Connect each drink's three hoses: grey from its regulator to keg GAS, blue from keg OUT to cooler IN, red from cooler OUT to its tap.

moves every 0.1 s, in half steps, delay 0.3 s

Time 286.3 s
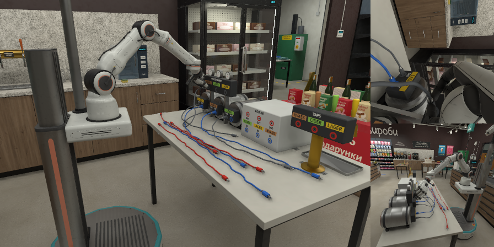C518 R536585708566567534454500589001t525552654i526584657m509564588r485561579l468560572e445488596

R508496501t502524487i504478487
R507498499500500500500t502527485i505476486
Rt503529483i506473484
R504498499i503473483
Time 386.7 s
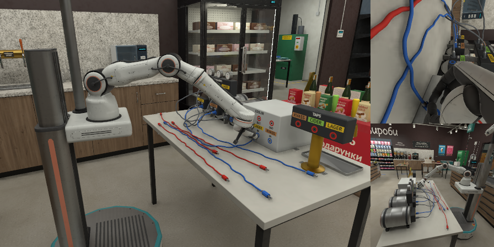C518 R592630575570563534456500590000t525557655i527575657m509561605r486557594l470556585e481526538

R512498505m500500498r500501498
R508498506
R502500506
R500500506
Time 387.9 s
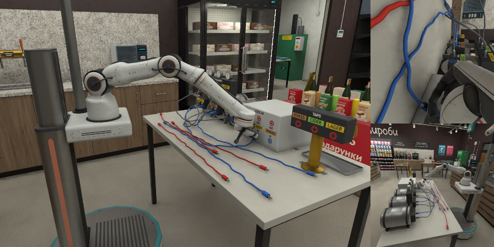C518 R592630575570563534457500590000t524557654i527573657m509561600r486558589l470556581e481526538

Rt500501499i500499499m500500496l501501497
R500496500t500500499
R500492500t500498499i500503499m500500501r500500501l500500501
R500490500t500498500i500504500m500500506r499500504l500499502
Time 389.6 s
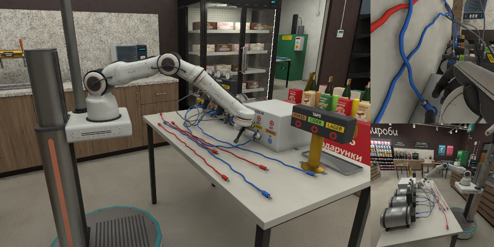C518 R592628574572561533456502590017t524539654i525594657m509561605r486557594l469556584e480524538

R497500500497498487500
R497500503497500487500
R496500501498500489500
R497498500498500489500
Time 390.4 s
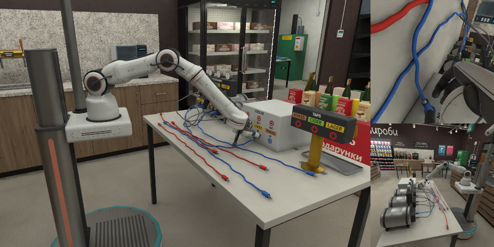C518 R592628575582547532457514589017t524539654i525594657m509561605r486557594l469556584e479520538

R497498500498500489500
R497500500498498489500
R497500503497498487500
R496500501497500487500
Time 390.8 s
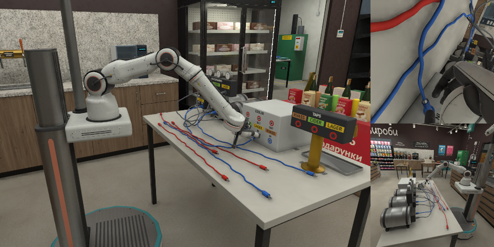C518 R592628575586540532458520589017t524539654i525594657m509561605r486557594l469556584e479519538

R496500501498500489500
R500500500498500491500
R502508499498500494500
R504512499500500497500
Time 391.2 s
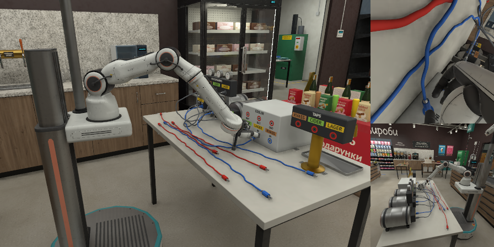C518 R592628575589532532460526588017t524539654i525594657m509561605r486557594l469556584e479519538

R507516499
R507512499
R502508499
hold
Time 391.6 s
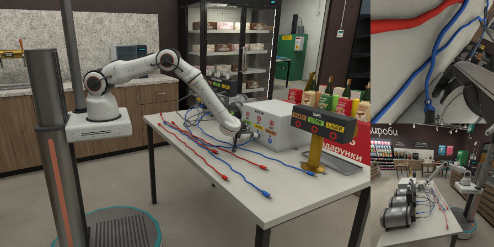C518 R593630575590529532460528588017t524539654i525594657m509561605r486557594l469556584e480522538

hold
hold
Rt500505500i500495500
hold
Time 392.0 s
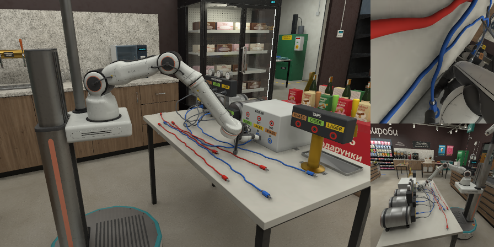C518 R594632575590529532460528588017t524539654i525594657m509561605r486557594l469556584e480523538

Ri500495500
Ri501495500
Rt501501500i501495500
Rt500502500i500495500
Rt500503500i500495500
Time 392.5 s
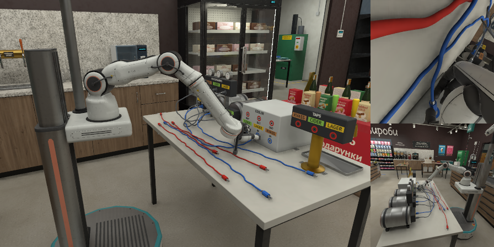C518 R594632575590529532460528588010t524544654i525589657m509561605r486557594l469556584e480523538

Rt500504500i501495500
Rt500504500i500498499
Rt501509496i502490494m500500498r500500498l501500499
Rt503520489i504480487m500500496r500500496l501501496
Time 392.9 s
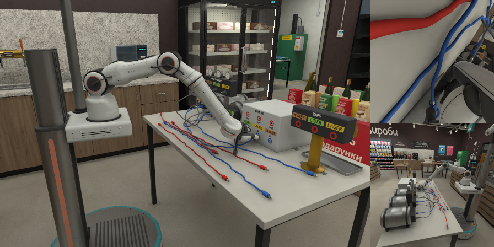C518 R594632575590529532460528588005t524546655i525583657m509561605r486557594l469556584e480523538

Rt504528484i506472482m500500495r500500496
Rm500500495r500500496l501501496
Rt503528486i506472483m500500495r500500496l501501497
Rt502524488i505476486m500500496r500501496l501501497
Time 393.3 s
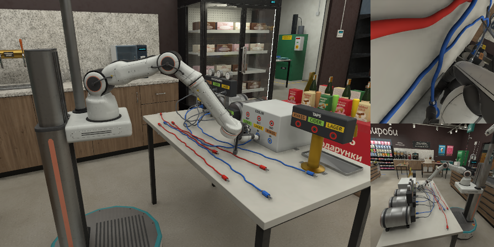C518 R594632575590529532460528588001t525549653i526582656m509561602r486557591l470556582e480523538

Rt501520490i504479488m500500496r500501496l500501497
Rt501516493i504483491m500500496r500501496l500501497
Rt500512494i502487493m500500496r500501496l500501497
Rm500500496r500501496l500501497
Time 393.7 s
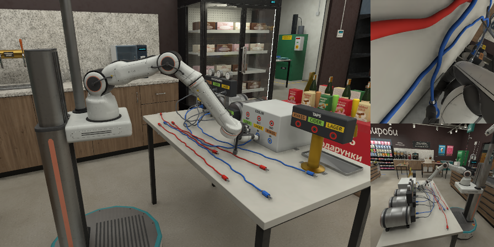C518 R594632575590529532460528588001t525549654i526581656m509562597r486557587l470558578e480523538

Rt501513494i499485492m500501496r500501496l500501497
Rt502513494i503487493r499501497
R498496501498500501500t502513495m500502498r499502498
R498492501494502511500
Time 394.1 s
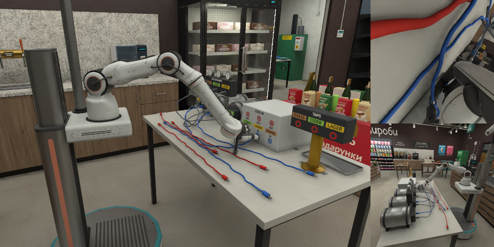C518 R594632575590529532460528588001t524549654i526581656m509562592r486558582l469559574e480523538

R497490503490504522500
R497486503487504527500t501514493i502486492r500502500
R498488504486506530500t502517492i503483490
R501486504486506530500t502519491i503482489
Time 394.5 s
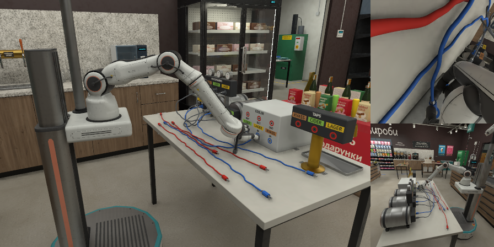C518 R594632575589535530460528587002t525549654i527581656m509564588r486560579l469560572e479520539

R501488504487506527500t502521490i502479488
R501492504t503524489i499477485
R502496506497500505500t504526487i501474483
Rt505528486i505473482
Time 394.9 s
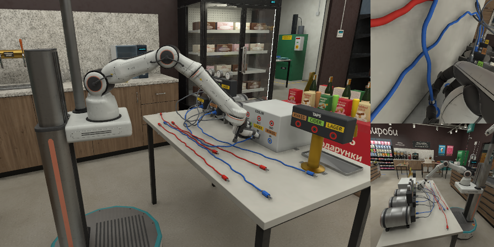C518 R594630575580556522457528586001t525550653i532580656m509564588r486561580l469560572e478516543

hold
hold
R511494506500502497500
R519490513
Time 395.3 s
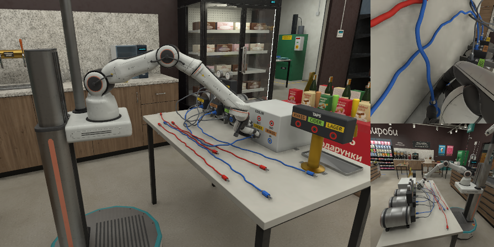C518 R594631575577561520456528586001t525549653i526581656m509564588r486561580l469560572e479516544

R520488514502504499500
R518490511
R522488513500502497500
R525488513502502496500
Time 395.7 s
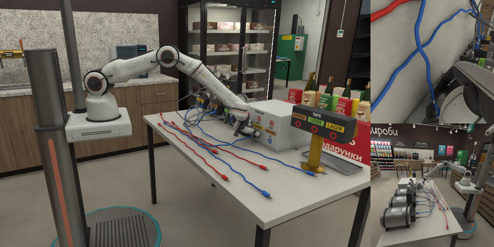C518 R595631576577560519457528586001t528549653i526580656m509564588r486561580l469560572e479517545

R523488512
R520490511500502497500
R518490508
R515490508
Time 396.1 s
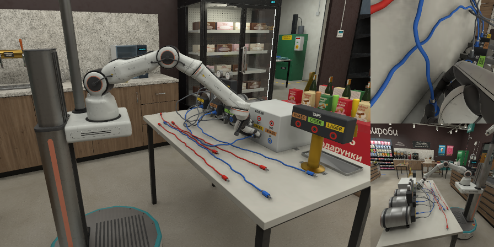C518 R596630577578560518458527587001t530549652i526580655m509564588r486561580l469560572e479518545

R515490508
R515490508
hold
hold
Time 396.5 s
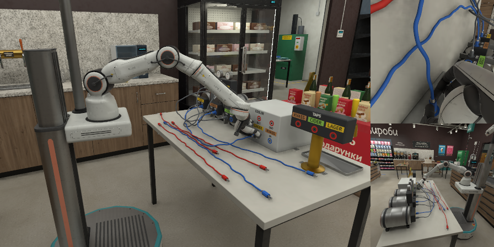C518 R596630577578560518458528587001t530549652i526580655m509564588r486561580l469560572e479518545

R508494501500498497500
R503496495500496500500t499521490i504479488
R502498493500498500500t500507497i502492496
Rt500499500i500500499
Rt500498500
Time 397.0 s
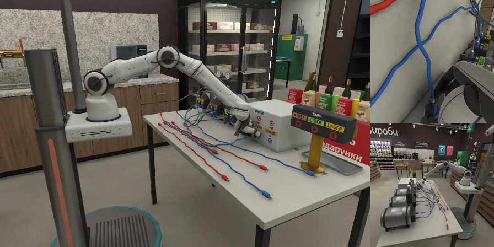C518 R596630577577560520457528586001t529550653i526581656m509564588r486561580l469560572e479518545

Rt500498500i499501500
Rt500498500i499501500
Rt500497500i499502500
Ri500501499
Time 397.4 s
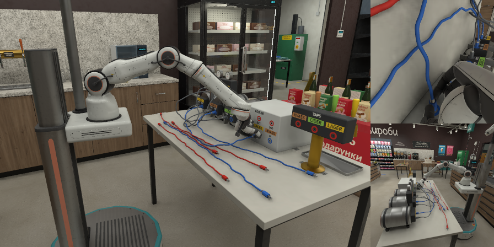C518 R596630576577560519457528586004t529547653i526583656m509564588r486561580l469560572e479518544

Rt500500499
Rt500502499
R494498500t500503500
R485498495
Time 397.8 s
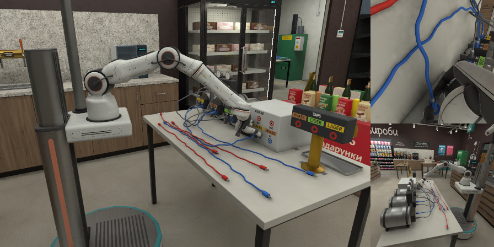C518 R597630576578560519457528586008t529545652i525585655m509564588r486561580l469560572e479518544

R475500490497502500500t495501502i500499501m499498517r501496514l501496512
R471502488t495503502i500497501r500496514
R472504489497502500500t496503502i500502501l501497510
R482502492t499504501m500501504
Rt500504500
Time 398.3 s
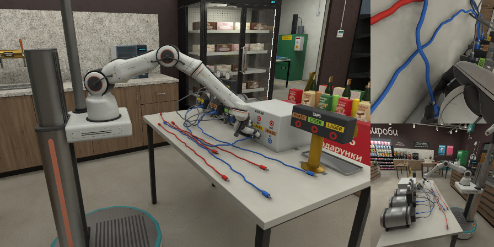C518 R593631574578560518458529586004t527548653i525584656m509561597r487558587l470557578e478514544

Rt500504500
Rt500504500
hold
R497496503t500503500
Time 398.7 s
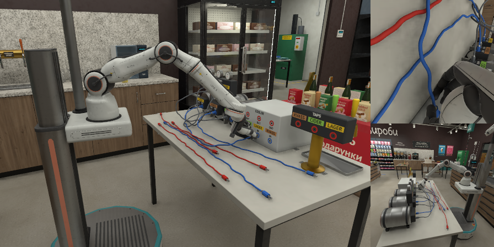C518 R590631573578560517458530586001t525552655i526586656m509562605r486557593l470555584e477512543

R497494503t500503500
R500494503t500503500
R504494505t500504499
R509496508
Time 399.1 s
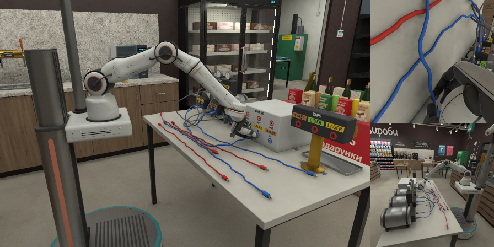C518 R590631573578560517458530586000t525555655i525587656m509562605r486557593l470555584e477512543

R512496508t499498500
R513496510t500508495i501490495m500500498r500500498l500500498
R516496510t501518490i504480489m500499495r500500496l501500496
R518496511t501526485i505473484r500500496l501501496
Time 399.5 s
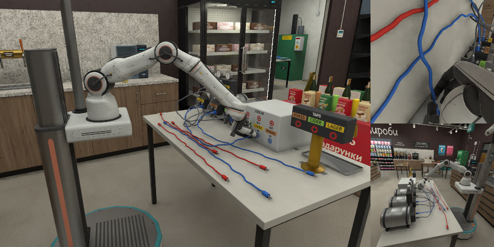C518 R591630574578560517458530586000t526558654i525587656m509562605r486557593l470555584e477513544

R520494511m500500495r500500496l501501496
R521492516500502497500t500522488m500500495r500500496l501501496
R521490519r500501496
Rt500521490m500500496r500501496l500501497
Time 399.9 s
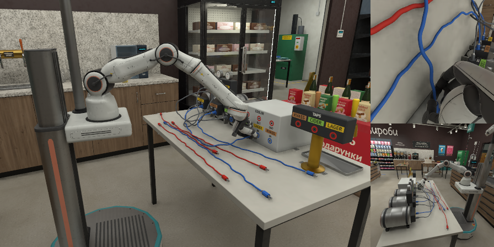C518 R593631574577561518457529586000t529562650i528583655m509561601r486557590l470556581e478515544

R520492520m500500496r500501496l500501497
R517492520
R512492516i503477486m500501496r499501496l500501497
R505492512
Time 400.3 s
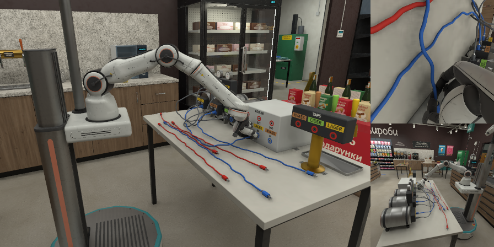C518 R593631574577561518457529585000t529562649i528582654m509561595r486558585l470557576e478516544

R497490508
R492490507m500502498r500502499l500501499
R492490507
Rt502522488i505476484r500502499
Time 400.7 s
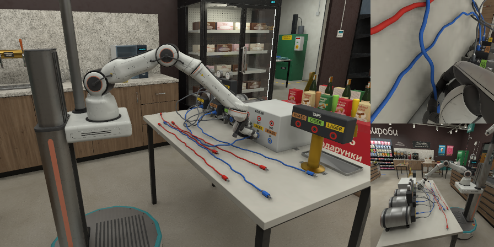C518 R593631574578560518457529586000t528562649i526582655m509562591r486559581l469558573e478515544

Rt502523488
R495492510t502523487
Rt502522488
R495496507t500513493i503483489m500499504r500499502l501499502
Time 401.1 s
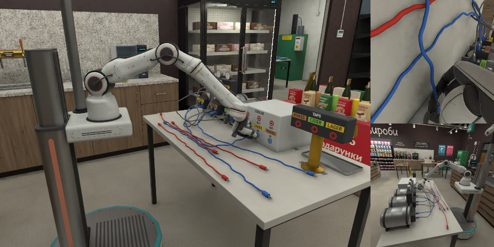C518 R592631573578560517458530586000t527562650i526582656m509564589r486560580l469559572e478514544

R494498502t498495500i500497496m500497510r500499505l501498505
R489494502t497482505i498507500m500500511r500499509l502496509
R480488501t498480505i499509500m500497508r500498507l501497509
Rt498482504i498510502m500498506r500499503
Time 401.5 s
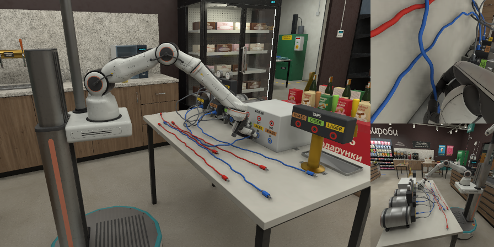C518 R592631573578560517458530586000t527561650i526582656m509563591r486560581l469559573e478514544

Rt499494501i499504501m500499505r500500503
Rt500501500m500501503r500500503l500500502
Ri500499500
Rm500501501r500500502
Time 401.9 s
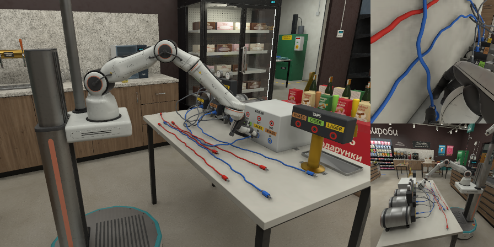C518 R590630574578560517459530586014t524540655i525591656m509560603r486558589l470555583e476511544

Rr500499502
Rt500504499i500495500
R497498500
Rt500504500i501495500
R497496500i501495500
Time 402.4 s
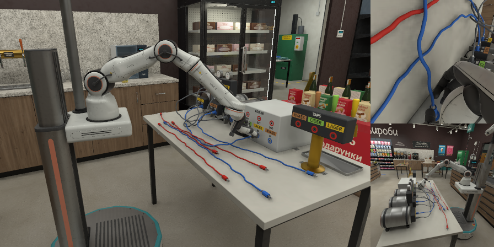C518 R590630574578560517459530586012t524543655i524591656m509562605r486557593l469555585e477511544

Rt500502500i501495500
Rt500503500i500495500
Rt500503500i500495500
Rt500504500i500495500
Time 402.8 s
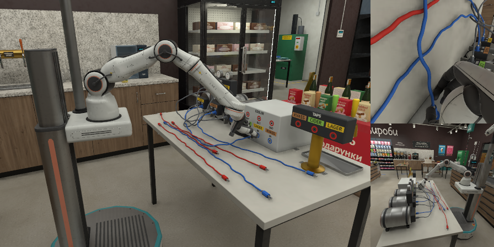C518 R590630573578560517459530586005t524547655i525586657m509562605r486557593l469555585e476511544

Rt500504500i501495500
Rt500504500i501494500
R499498498t500504500i501494500
Rt500505500i501494499
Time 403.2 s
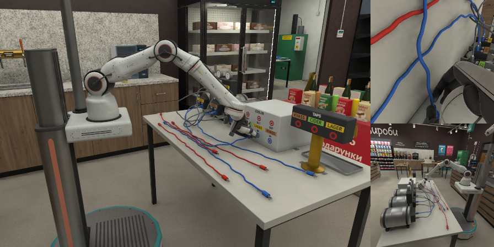C518 R590630573578560517459530586000t524551655i526579657m509562605r486557593l469555585e476511544

Rt500507497i501493496m500500499
Rt502519489i503482488m500500496r500501497l501501497
Rt504529482i506472480m500499495r500500496l501501496
Rt505532480i507469477m500500495r500500496
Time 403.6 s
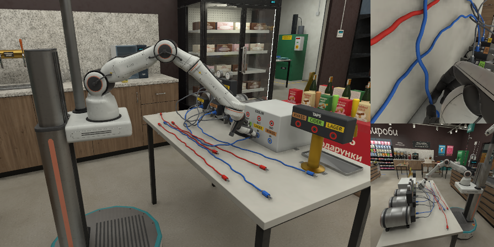C518 R590630573578560517459530586000t525552656i527577659m509562605r486557593l469555585e476511544

Rm500500495r500500496l501501496
Rm500500496r500500496
Rt505532479m500500496r500501496l501501497
Rm500500496r499501496l500501497
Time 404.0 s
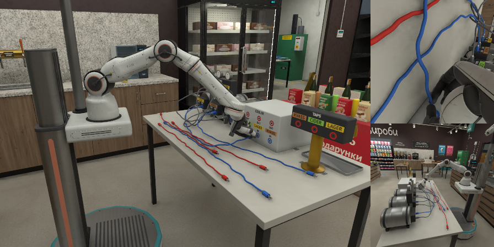C518 R590630573578560517459530586000t525552656i526577658m509561600r486557590l470556581e476511544

hold
R504496499m500500496r499501496l500501497
R507496499
R513496502m500501497r500501497l500501497
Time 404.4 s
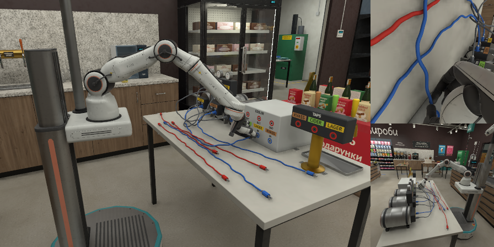C518 R589630573578560517459530586000t524552656i526577658m509562594r486558584l470558576e476511544

R518494506
R523494509m500502498r500502498
R528494511
R532492512
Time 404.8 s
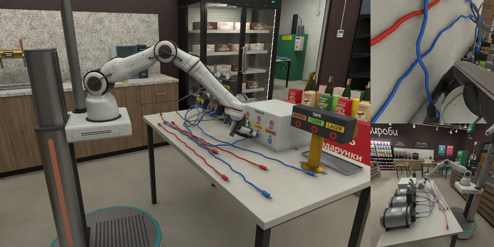C518 R590630573578560517458530586000t524552656i526577658m509562590r486559581l469559573e477512543

R537492513
R536494511
R536490508t500531482i506471481
R538488507
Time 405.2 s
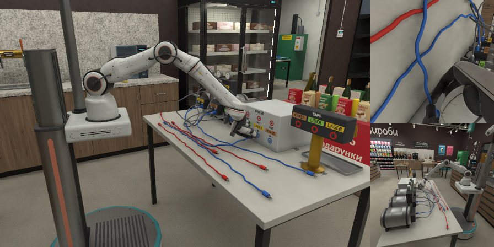C518 R591630574578561517458529586000t529553655i526576656m509564589r486560580l469559572e478514544

hold
R535490507
R535492510
R533492511
